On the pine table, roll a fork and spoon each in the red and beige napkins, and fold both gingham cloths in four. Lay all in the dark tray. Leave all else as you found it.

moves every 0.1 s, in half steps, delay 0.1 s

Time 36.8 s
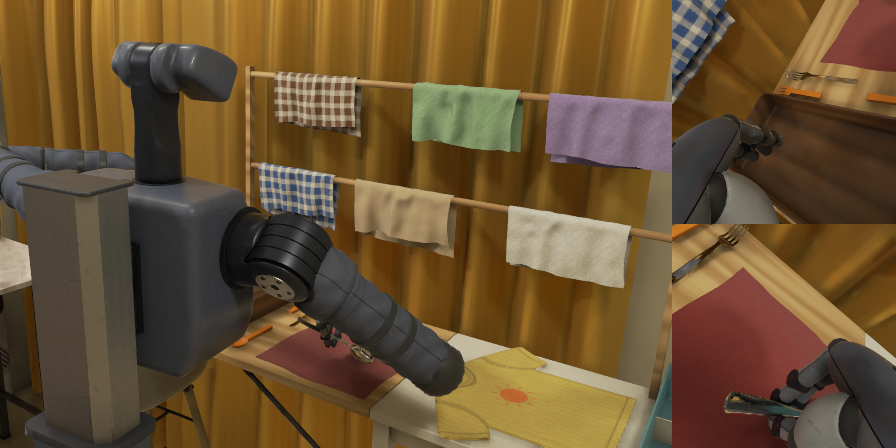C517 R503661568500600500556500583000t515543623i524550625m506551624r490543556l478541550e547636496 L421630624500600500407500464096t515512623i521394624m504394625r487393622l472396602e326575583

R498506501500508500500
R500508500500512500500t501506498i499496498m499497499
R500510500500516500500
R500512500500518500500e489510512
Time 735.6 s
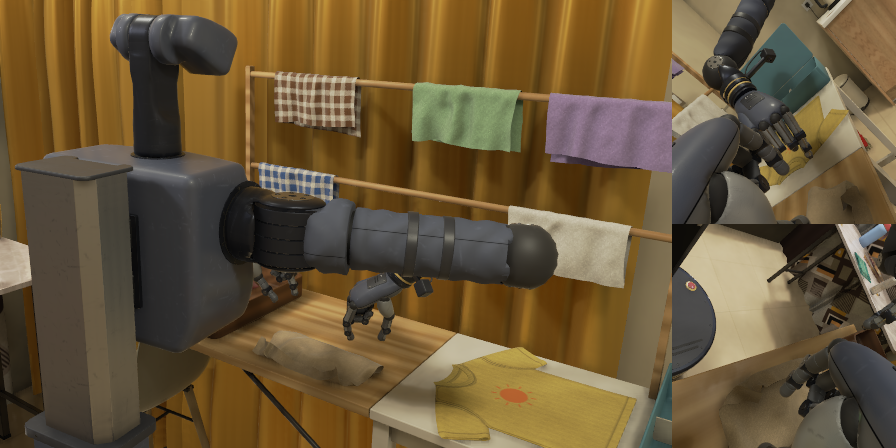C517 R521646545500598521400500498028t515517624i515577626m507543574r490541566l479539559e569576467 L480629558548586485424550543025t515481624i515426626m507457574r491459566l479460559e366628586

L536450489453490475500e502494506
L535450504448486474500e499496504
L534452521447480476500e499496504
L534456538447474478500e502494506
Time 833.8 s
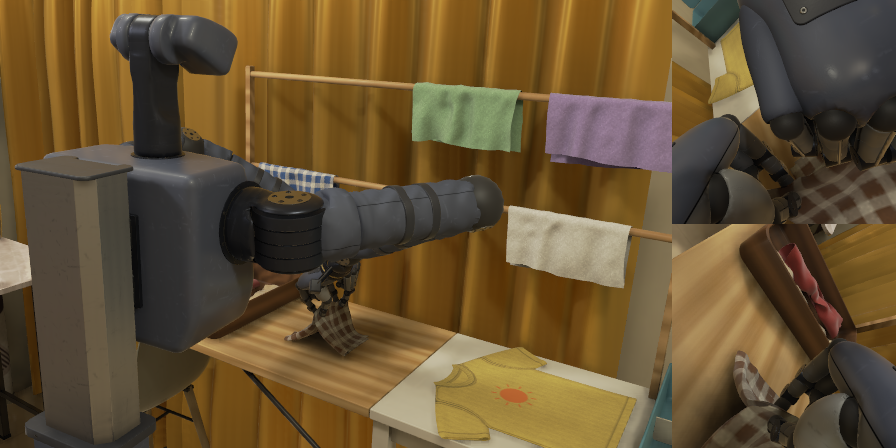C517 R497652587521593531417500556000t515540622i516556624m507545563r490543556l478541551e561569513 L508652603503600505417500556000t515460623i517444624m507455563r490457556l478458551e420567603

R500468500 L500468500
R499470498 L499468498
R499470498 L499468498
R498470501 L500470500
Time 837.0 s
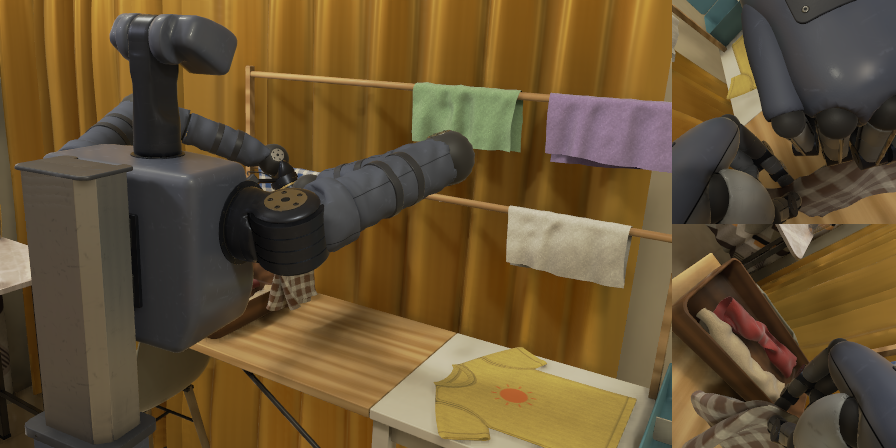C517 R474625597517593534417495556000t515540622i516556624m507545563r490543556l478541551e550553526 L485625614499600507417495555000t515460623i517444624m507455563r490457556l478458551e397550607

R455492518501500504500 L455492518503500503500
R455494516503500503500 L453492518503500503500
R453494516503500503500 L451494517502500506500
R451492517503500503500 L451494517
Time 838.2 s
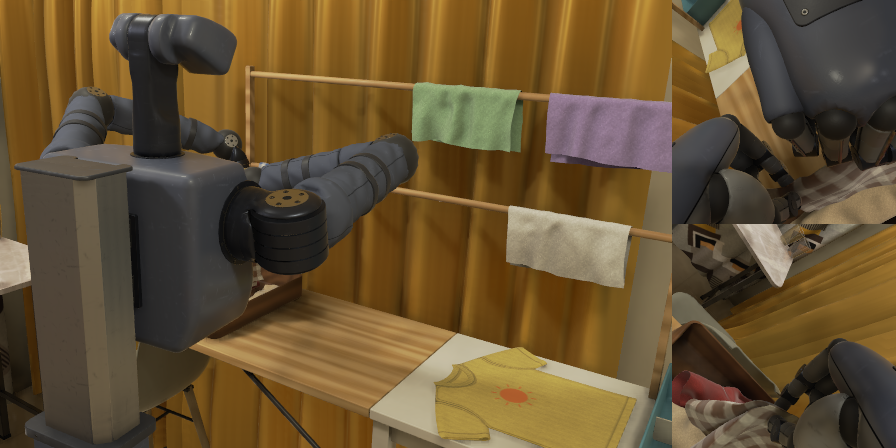C517 R441622610509592539418485555000t515540622i516556624m507545563r490543556l478541551e529558546 L452622626490599513418485555000t515460623i517444624m507455563r490457556l478458551e372548605

R453500523504502505500 L453498523504500505500
R451500523506500505500 L451500523504500507500e469510495
R447502526506500507500 L448502528504500507500e470518497
R446502529504500507500e464550519 L447504531504500507500e471512494
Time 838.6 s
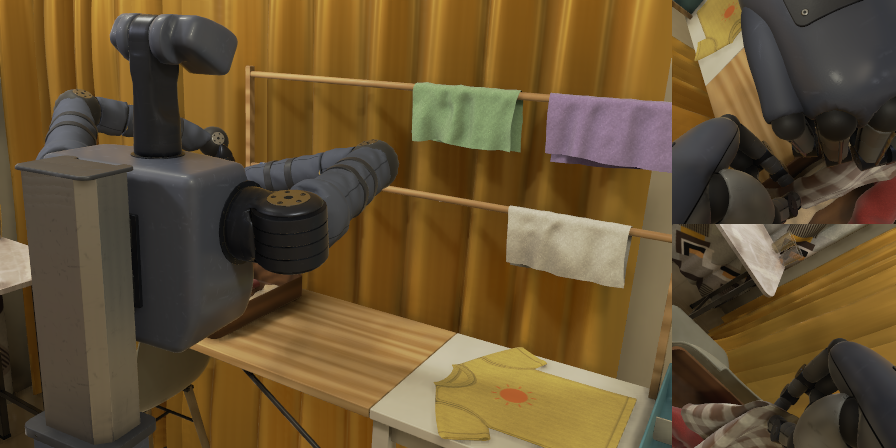C517 R430622615506591542418480554000t515541622i516556624m507545563r490543556l478541551e521562551 L441622631486598516419480554000t515460623i517444624m507455563r490457556l478458551e365549604

R447504531504500507500e464574519 L447504531504500507500
R449504530507500508500e464580513 L446504529505500509500
R450506528507500508500e459576510 L450504528505500509500e477510494
R451508525506500507500e456570507 L454506527504500507500e478524496
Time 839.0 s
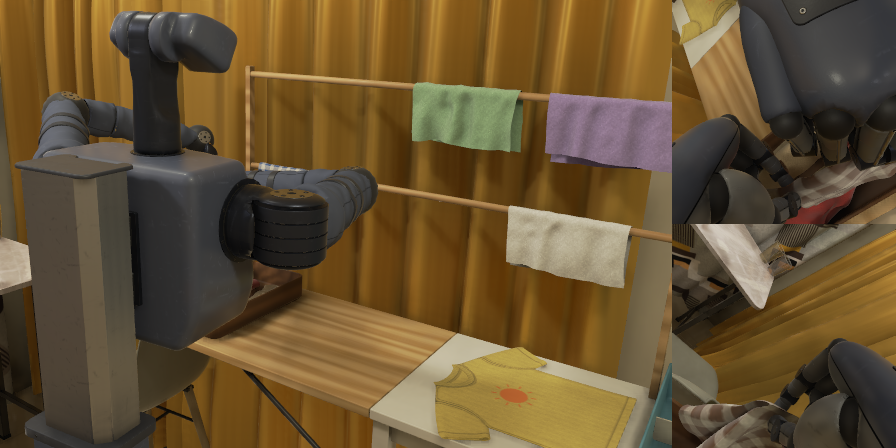C517 R418623622500590544420473554000t515541622i516556624m507545563r490543556l478541551e512576555 L429622639481596519420473554000t515460623i517444624m507455563r490457556l478458551e359550602

R457508523506500507500e459550504 L457508523504500507500e479520494
R465506521506500507500 L465508521504500507500
R473508514504500507500t502510497 L475510514504500505500
R482510510504500505500 L484510509504500505500
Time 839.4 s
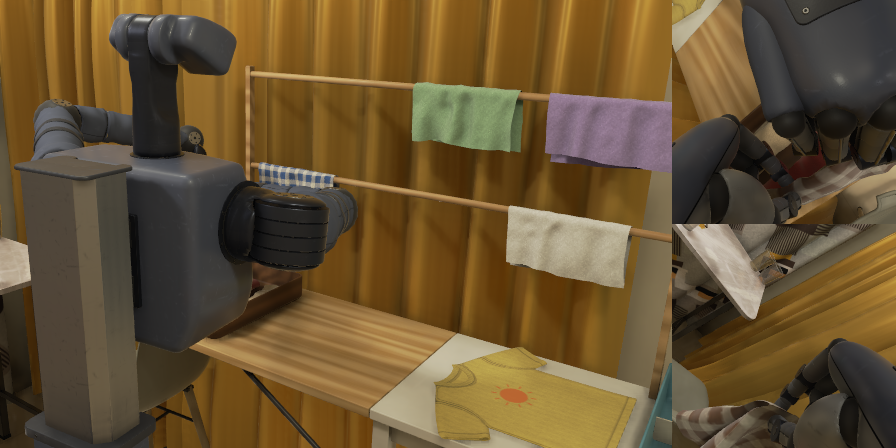C517 R409625627496588548421468553000t515541622i516556624m507545563r490543556l478541551e503586556 L420625644476595522421468553000t515460623i517444624m507455563r490457556l478458551e355554602

R491514505504500505500 L491514505504500505500
R495522504 L495522504504500505500
R497530503503500503500i502489496 L497530503
R498534501503500503500 L498532501502500501500
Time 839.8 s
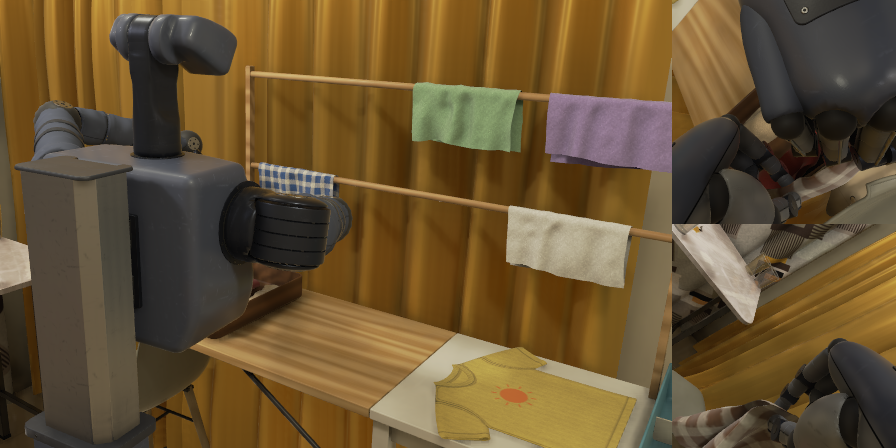C517 R407629629493587549422465552000t515541623i516557624m507545563r490543556l478541551e500591556 L418629645473593524422464552000t515460623i517444624m507455563r489457556l478458551e354555602

R500528500 L498528501502500501500
R500520500t502510496 L498518501501500502500
L500510500
R500502500501500502500
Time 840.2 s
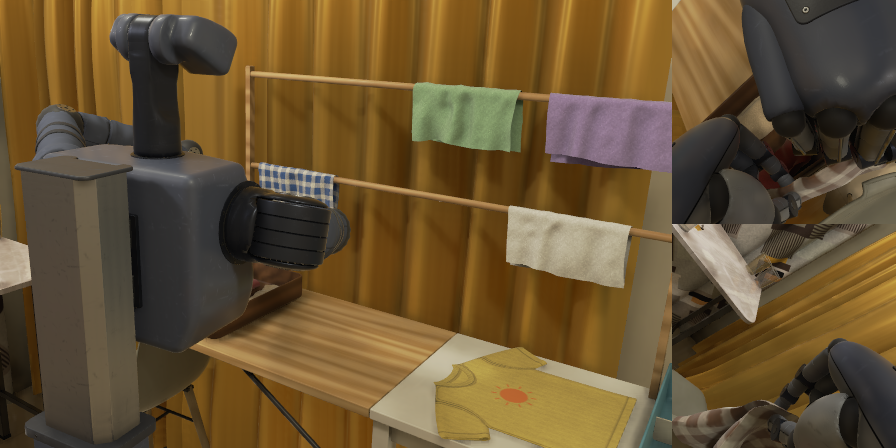C517 R406634629493586550423463552000t515541622i516557624m507545563r490543556l478541551e500596555 L417634645472593525423463551000t515460623i517444624m507455563r490457556l478458551e355557603

hold
hold
hold
hold
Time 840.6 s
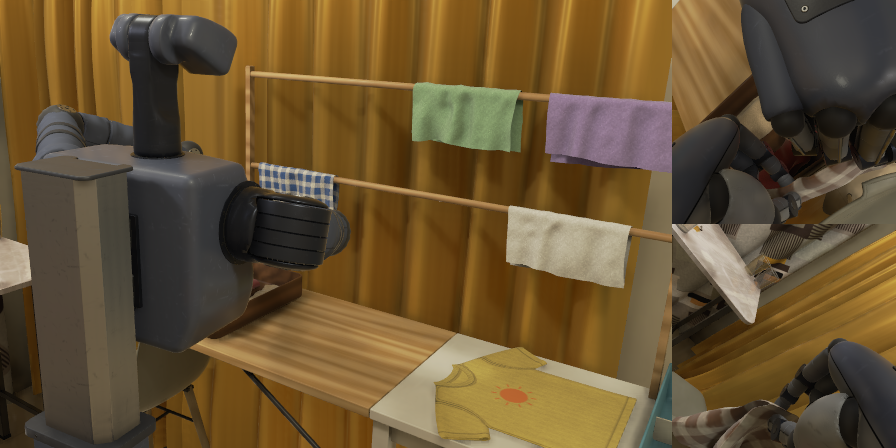C517 R406634629492586550423462552000t515541622i516557624m507545563r490543556l478541551e500596555 L417634645472593525423463551000t515460623i517444624m507455563r489457556l478458551e355557603

hold
hold
hold
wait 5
R493498504 L493496504501500502500
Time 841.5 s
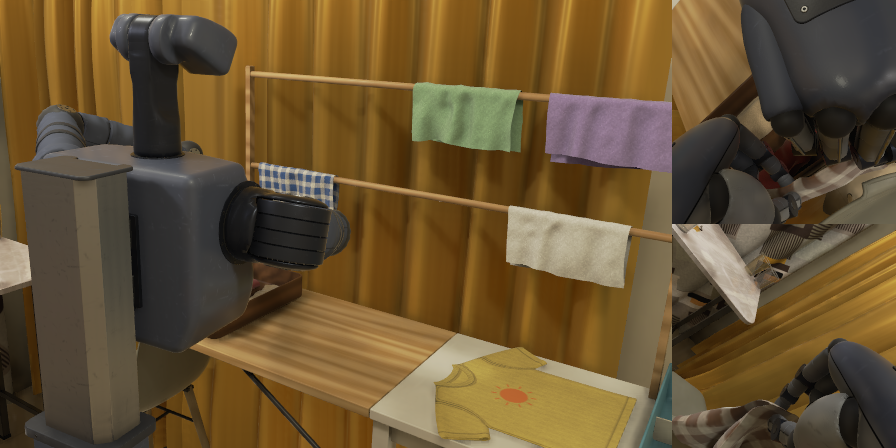C517 R406634629492586550423462552000t515541622i516557624m507545563r490543556l478541551e500596555 L417634645472593525423463551000t515460623i517444624m507455563r490457556l478458551e355557603

R486496508502500501500 L486494508503500503500
R477492513503500503500 L479494513503500503500e489510497
R474492516504500505500 L474494516504500505500e489510497
R477494515504500505500 L476494516e493504498
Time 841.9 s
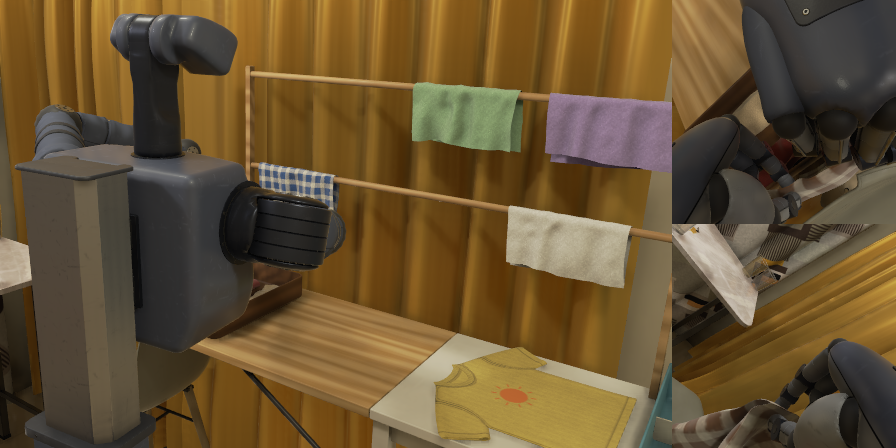C517 R403633631491585551424461551000t515541622i516557624m507545563r490543556l478541551e497596555 L415633647470592526423461551000t515460623i517444624m507455563r489457556l478458551e354558602

R484496509 L483494512501500504500
R493506504501500502500 L493504504
R498514501 L502516499
R504522499 L504522499
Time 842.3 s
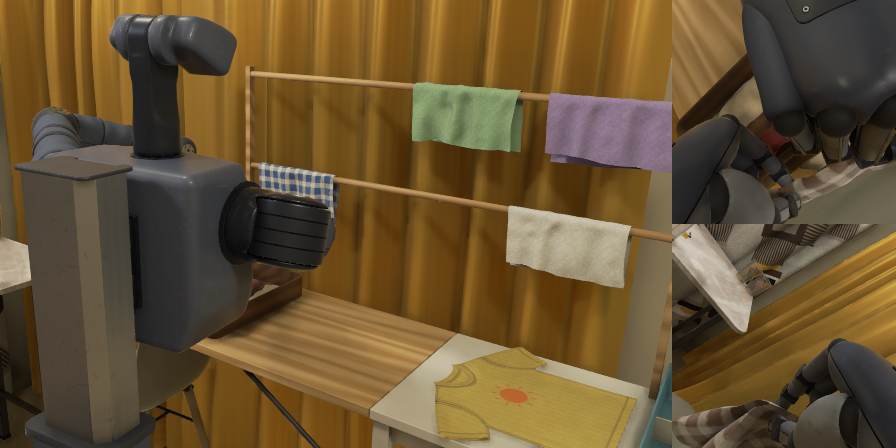C517 R399633633489584553425458551000t515541622i516557624m507545563r490543556l478541551e492597555 L410633650468591527424458550000t515460623i517444624m507455563r490457556l478458551e353559602

R505522496 L503522497
R509516495 L507516494
R510508493 L512508492
R514504490 L515504489
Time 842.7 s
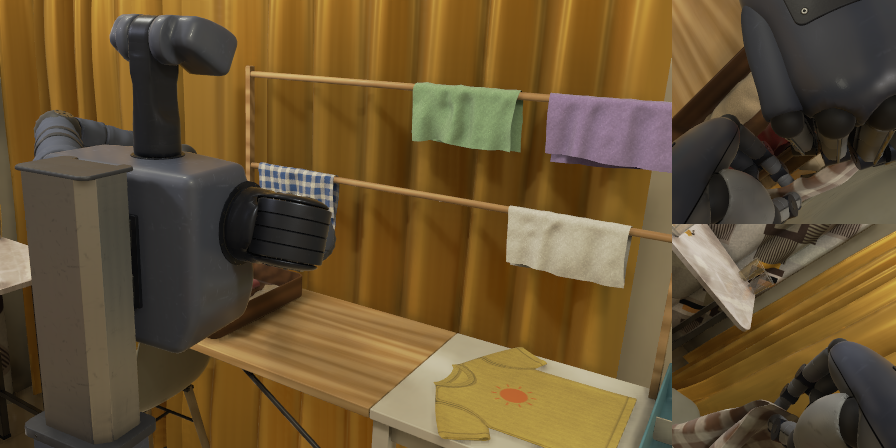C517 R400637633488584553425458551000t515541622i516557624m507545563r490543556l478541551e493600554 L411637649468591527424458550000t515460623i517444624m507455563r490457556l478458551e354560603

R519504486 L519504486
R523504485 L521504485
R523502485 L523502485
R523502485e527502494 L524502484
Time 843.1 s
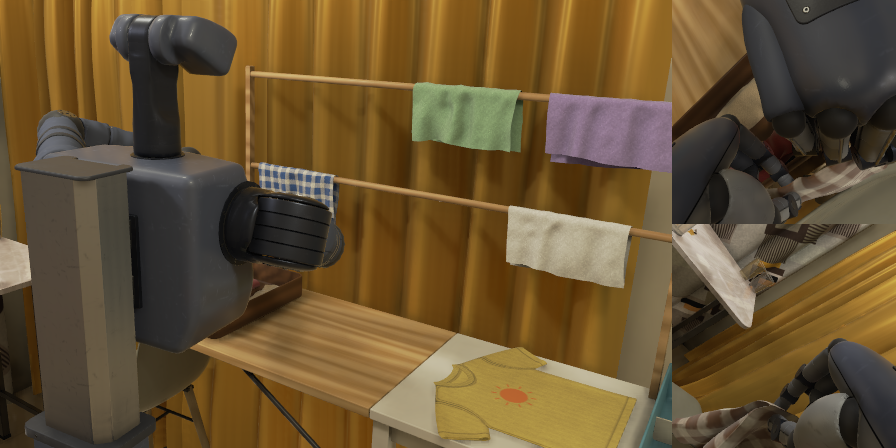C517 R404638630488584553425458551000t515541622i516557624m507545563r490543556l478541551e498602553 L415638647468591527425458550000t515460623i517444624m507455563r489457556l478458551e355560603

R523502485e527500494 L523502485
R521504485e525502494 L521504485
R521506485 L523504485
R523504485 L524504484
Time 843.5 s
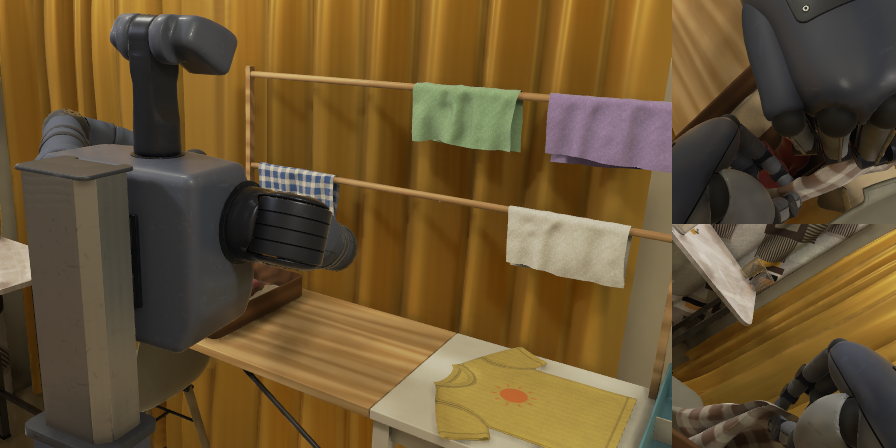C517 R409639627488584553425458551000t515541622i516557624m507545563r490543556l478541551e504603551 L420639643468591527425458550000t515460623i517444624m507455563r490457556l478458551e358560604

R524502484 L524504484
R524502484 L523504485
R521504485 L519502486
R514504490 L514502490
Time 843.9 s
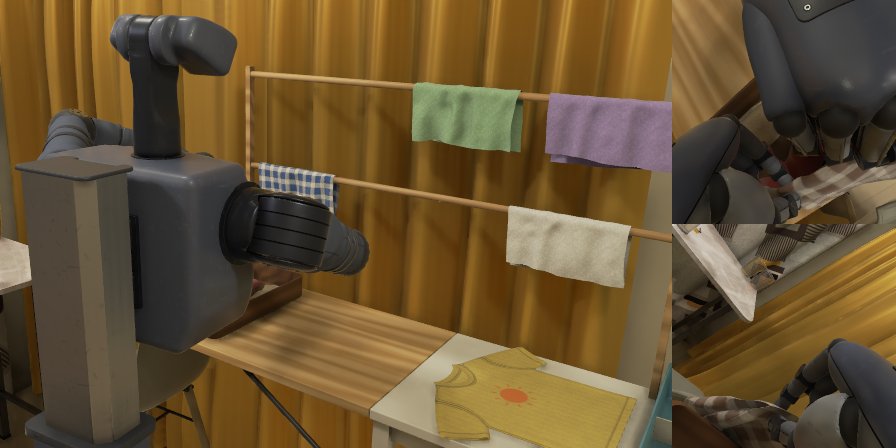C517 R414640623488584553425458551000t515541622i516557624m507545563r490543556l478541551e510605549 L425640640468591527425458550000t515460623i517444624m507455563r490457556l478458551e361559605

R508502493 L508500493
L505500496
R502500499
hold
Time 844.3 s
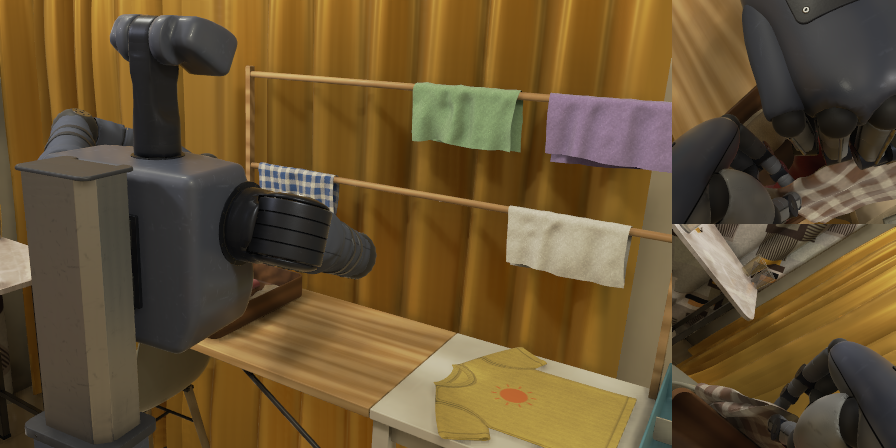C517 R417640622488584553425458551000t515541622i516557624m507545563r490543556l478541551e512606548 L428640638468591527425458550000t515460623i517444624m507455563r490457556l478458551e362559605

hold
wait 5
R503500497 L503500497
R508504493 L508504493
R515506489 L515506489
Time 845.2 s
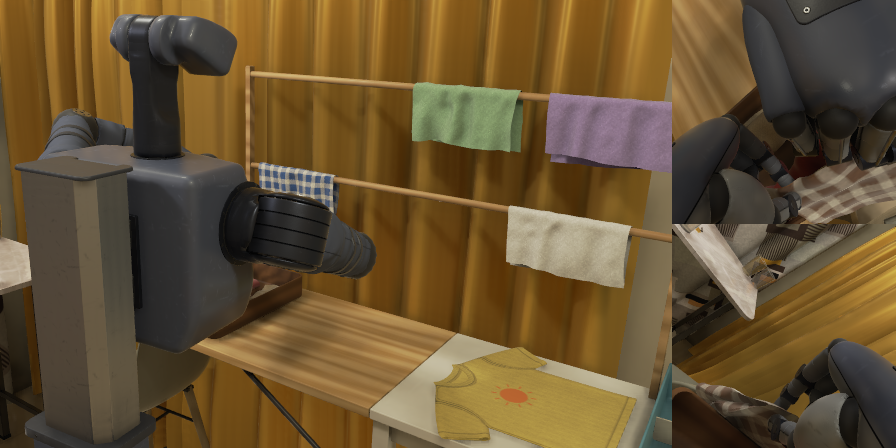C517 R417641622488584553425458551000t515541622i516557624m507545563r490543556l478541551e513606548 L428640638468591527424458550000t515460623i517444624m507455563r489457556l478458551e362559606

R521508485 L521508485
R526510484 L526510482
R526512482 L526512482
R524514484 L524514484
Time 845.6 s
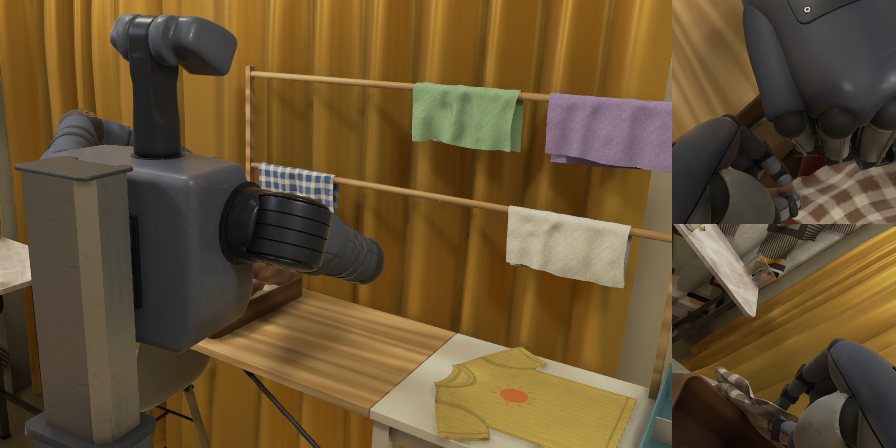C517 R421642619488584553425458551000t515541622i516557624m507545563r490543556l478541551e517608545 L432642635468591527425458550000t515460623i517444624m507455563r490457556l478458551e365560606

R523514485 L523514485
R519514486 L519514486
R517514488 L517514488
R517516488 L515514489
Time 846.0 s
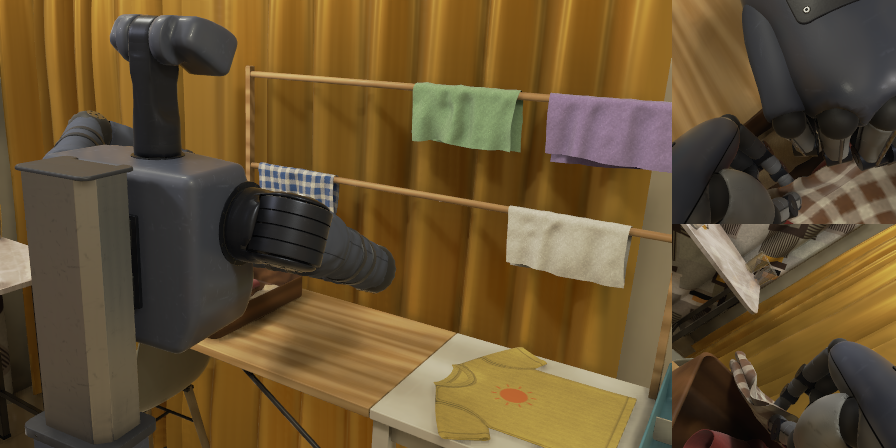C517 R426645615488584553425458551000t515541622i516557624m507545563r490543556l478541551e522610542 L437645632468591527425458550000t515460623i517444624m507455563r490457556l478458551e369561608

R515518489 L515516489e518496503
R514518490 L515518489e518498503
R515518489 L515518489e516506504
R514518490 L514518490
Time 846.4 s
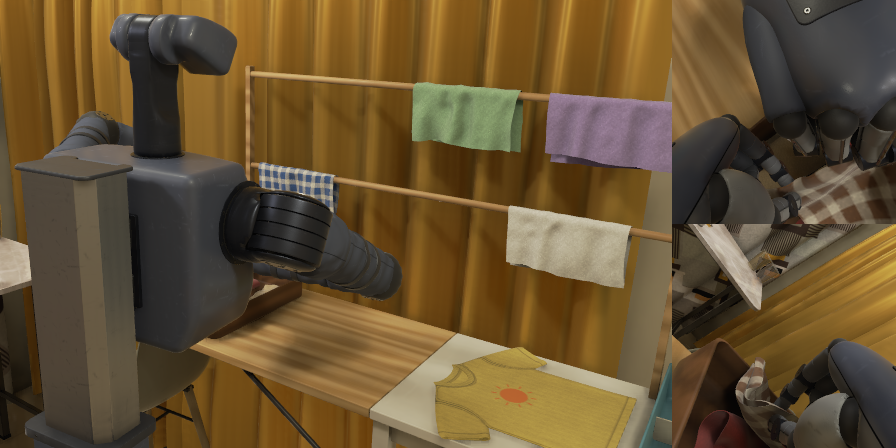C517 R430649613488584553425458551000t515541622i516557624m507545563r490543556l478541551e525613538 L441649630468591527425458550000t515460623i517444624m507455563r489457556l478458551e373561608

R512516492 L512516492
R514516492 L512516492
R514516490 L514516492
R514516490 L514516490
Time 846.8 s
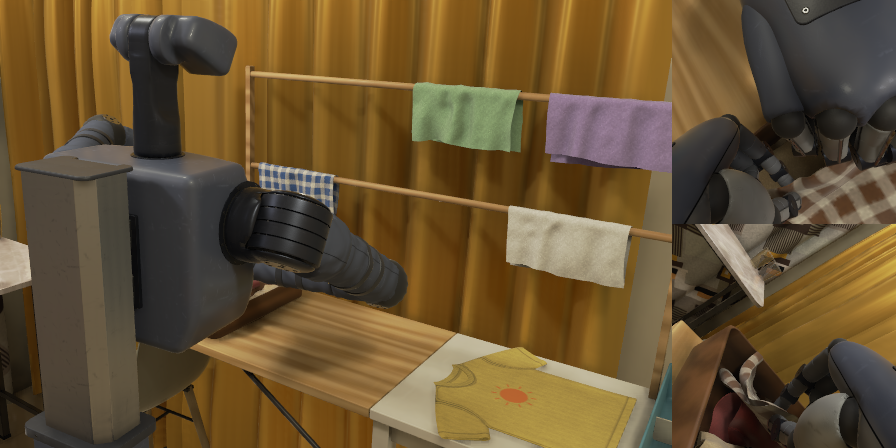C517 R433653611488584553425458551000t515541622i516557624m507545563r490543556l478541551e527615535 L444653628468591527425458550000t515460623i517444624m507455563r490457556l478458551e376563609

R514516492e509504489 L512516490
R510516493e510502491 L512516492
R510514493 L510514493
R509510495 L507510494
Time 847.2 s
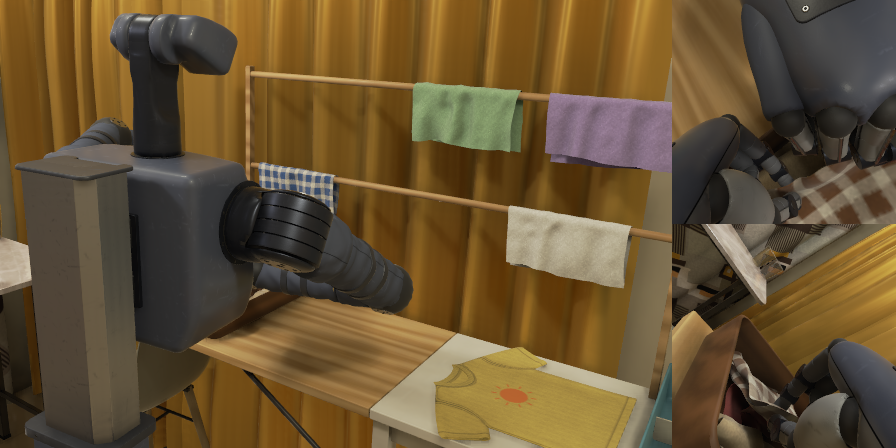C517 R435657609488584553425458550000t515541622i516557624m507545563r490543556l478541551e529616533 L447657626468591527425458550000t515460623i517444624m507455563r490457556l478458551e379564610

R505506496 L505506496
hold
hold
hold
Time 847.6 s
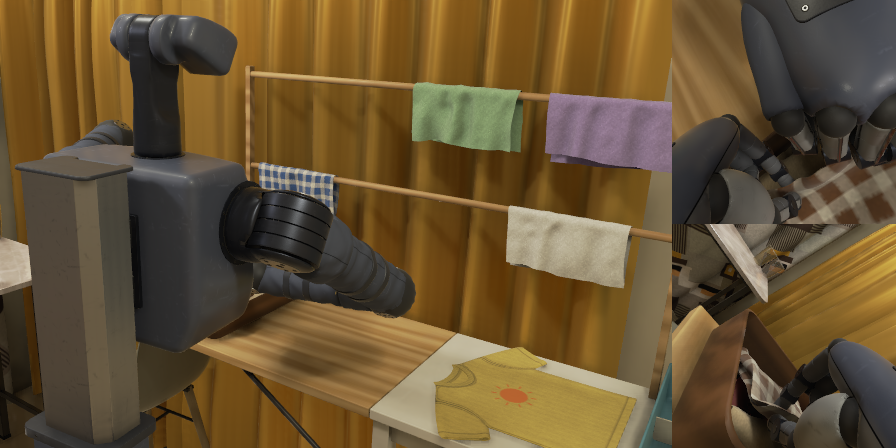C517 R437658608488584553425458551000t515541622i516557624m507545563r490543556l478541551e530617531 L448658625468591527425458550000t515460623i517444624m507455563r490457556l478458551e381565610

hold
R500500500
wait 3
R500502500 L500502500
R500504500 L500504500
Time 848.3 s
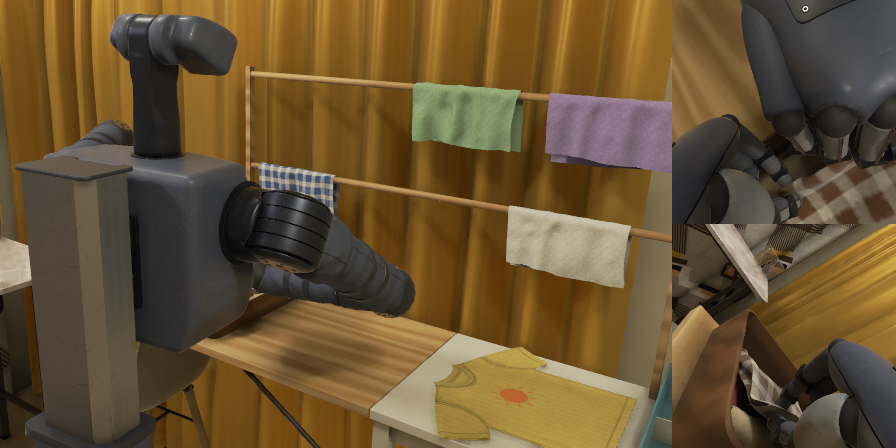C517 R437658608488584553425458551000t515541622i516557624m507545563r490543556l478541551e530617531 L448658625468591527424458550000t515460623i517444624m507455563r490457556l478458551e380565610

R500504500t501504499i501494498m500500502r500499502l500500501 Lt501494498i501505498m500500502r500501502l501501501
Rt500492501i499504500m500499507r500498505l501497503 L500502500t500506500i499495500m499500504r500501504l501502505
Rt500484502i499511501m500499506r500496507l501498505 Lt500515501i499487501m499503508r501504507l500501505
Rt500483502i499513502m499499508r500498507l500499504 Lt500516501i498486501m499501509r500502508l500501504
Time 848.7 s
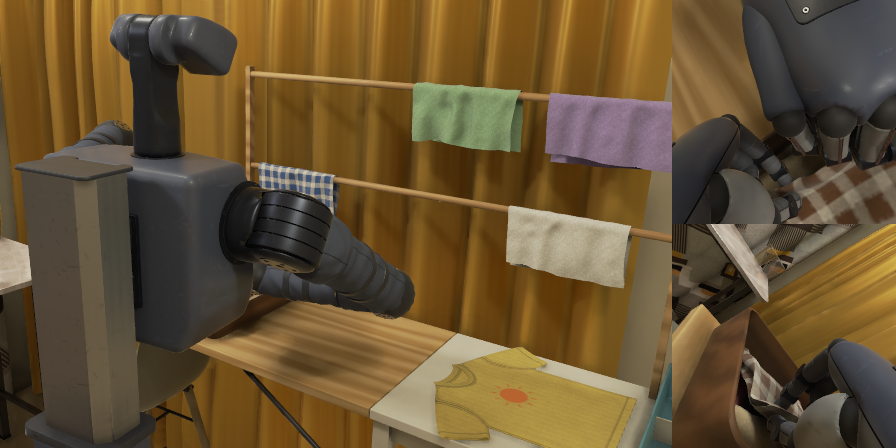C517 R437659608488584553425458551000t515540623i516557624m507544565r490542558l478541552e530618531 L448659625468591527424458550000t515461623i517444624m507455564r490458558l478459553e381566610

Rt500489501r500499505l500500503 Li499490501
Ri499504500r500501503 Lt500504500l500500502
Rm500500502r500500502l500500502 Lm500500502
Lr500500501
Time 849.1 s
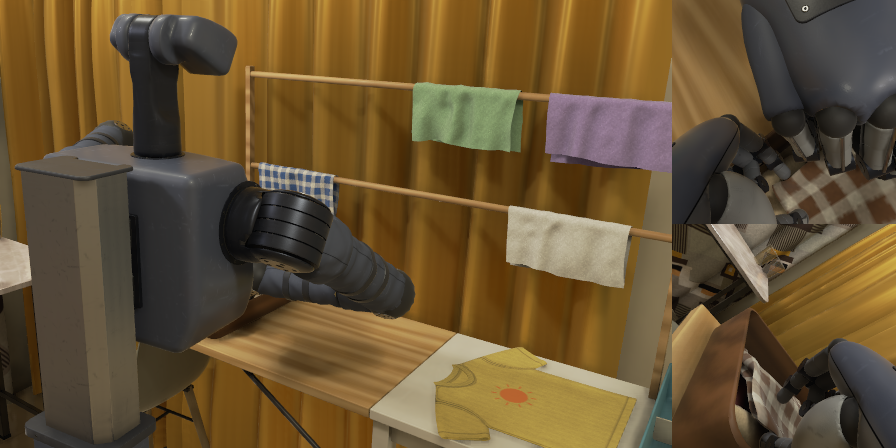C517 R437659608488584553425458551017t515524624i515569625m506543573r490540565l478539557e530618531 L448659625468591527425458550018t515476624i515430625m506456573r490460565l478460557e381566610

Rl500500502 Ll501500501
R498500501 Li500501500
R496498501l501500501 L498498501
R496498501 L496498501l500501501
R497498503 L495498504
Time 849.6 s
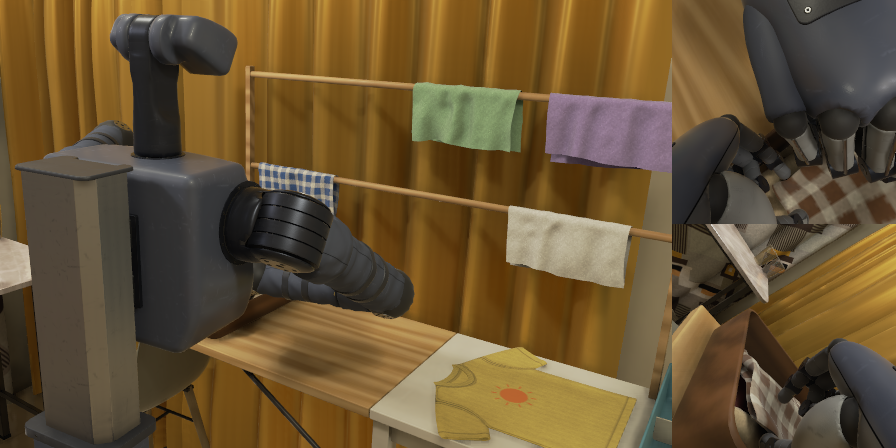C517 R436659609488584553425458551017t515524624i515570625m506543574r490540566l479539559e529618531 L447659625468591527424458550017t515476624i515430625m506457574r490460566l479460559e381566610

R497498503 L495498504
R495496504 L495496504
hold
R496496501 L496498501
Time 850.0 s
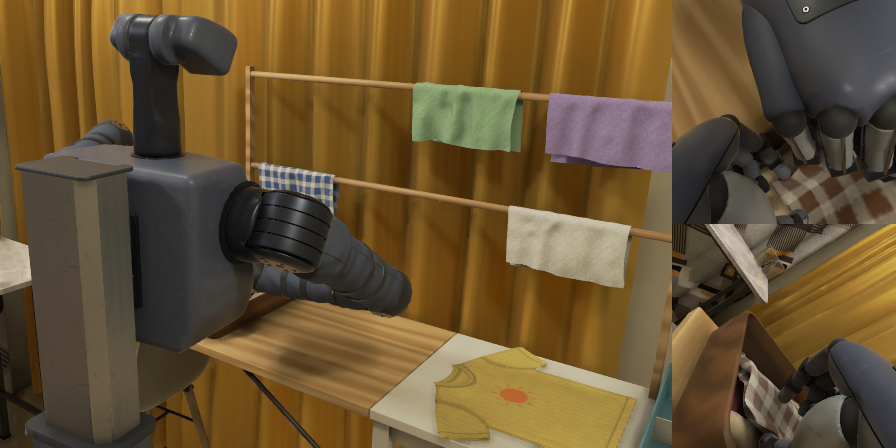C517 R435658609488584553425458551017t515524624i515570625m506543574r490540566l479539559e529618532 L446658626468591527425458550017t515476624i515431625m506457574r490460566l478461559e379565610

R498496501t500499500i500501500 L498496501t500501500i500499500
R502496499 L500494500
R503494497 L503494497
R507492494 L508492493
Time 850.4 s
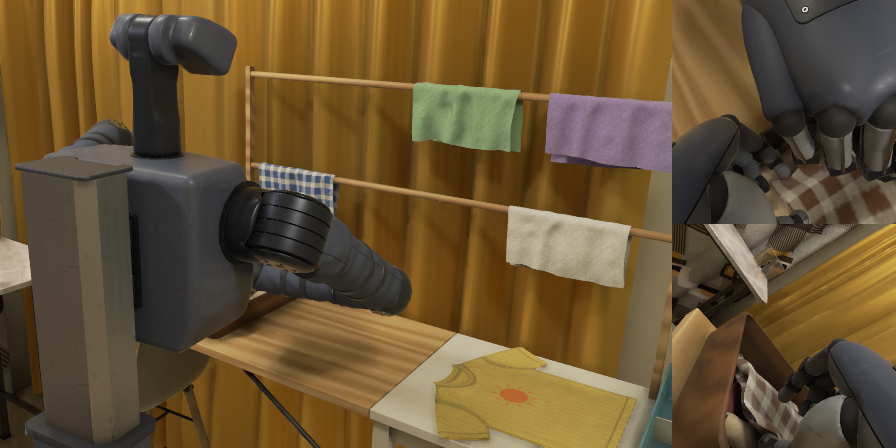C517 R435658609488584553425458551018t515523624i515570625m506543574r490540566l479539559e528617533 L446657626468591527424458550018t515476624i515430625m506457574r490460566l478461559e379565610

R510490493 L512490492
R514488492 L512488492
R514486492 L512486490
R512484492 L514486490
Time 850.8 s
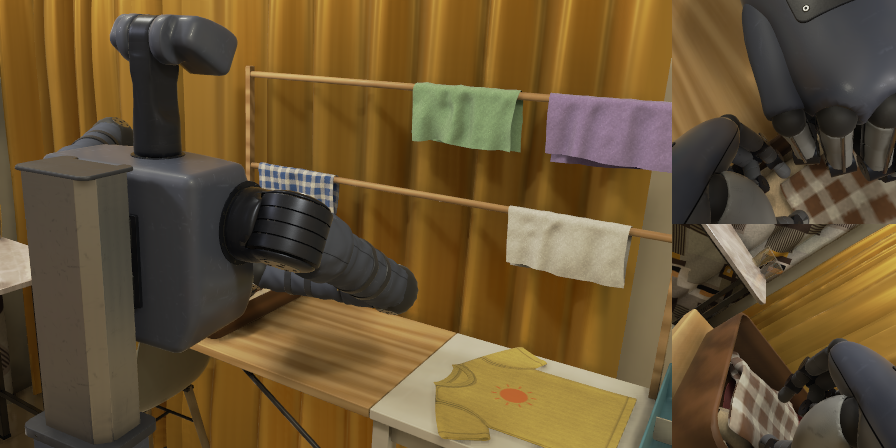C517 R438655608488584553425458550018t515523624i515571625m506543574r490540566l479539559e531616532 L449655625468591527425458550018t515476624i515430625m506457574r490460566l478461559e380564610

R512484492 L512484492
R512480492 L513480494
R513476494499500498500 L513476494499500498500
R513472494496500495500 L513472494496500495500
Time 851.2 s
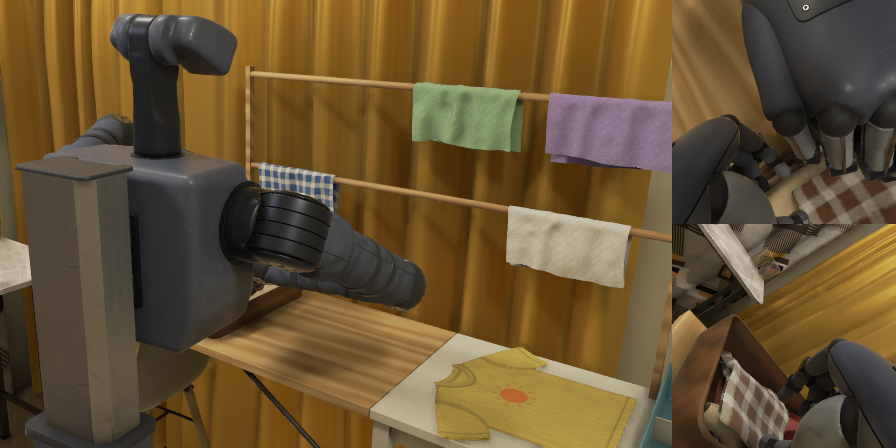C517 R440651606489584553425458551018t515523624i515571625m506543574r490540566l479539559e534613531 L452651623468591527424458550018t515476624i515430625m506457574r490460566l478461559e382562610

R511468497496500493500 L511466497496500493500
R512468498496500493500 L512466498496500493500
R511470497496500493500 L511470497496500493500
R510476497496500495500 L508478498
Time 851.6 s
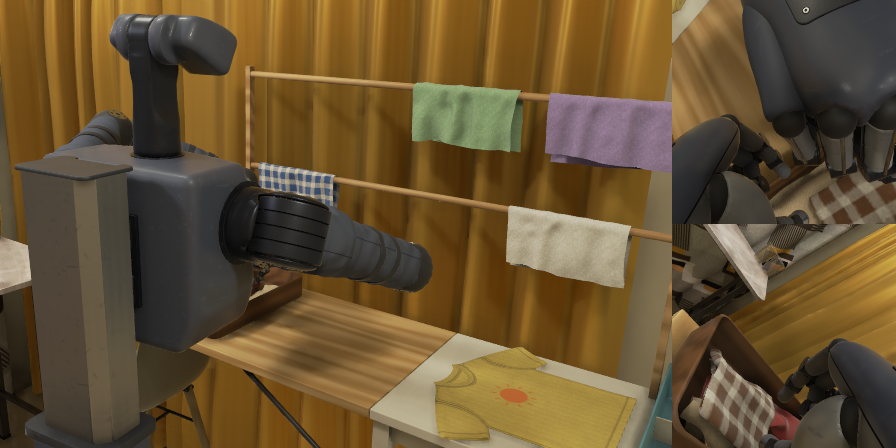C517 R443644605493586550423463552018t515523624i515571625m506543574r490540566l479539559e537606533 L455644622473593525422464552018t515476624i515430625m506457574r490460566l478461559e380560609

R506484498497500497500 L506486498497500497500
Re502480508
L500498500
hold
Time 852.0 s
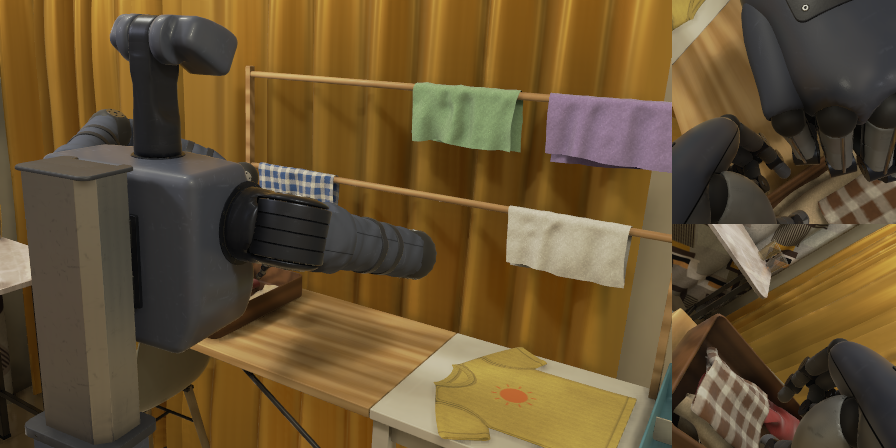C517 R445642605495587549422466552018t515523624i515571625m506543574r490540566l479539559e539600535 L456642622475594523422466552018t515476624i515430625m506457574r490460566l478461559e379559609

hold
R508496498498502501500t500499500i500501500 L498498501t500501500i500499500
R515492493498504501500 L496498501
R526486488496508501500 L494496500499500498500
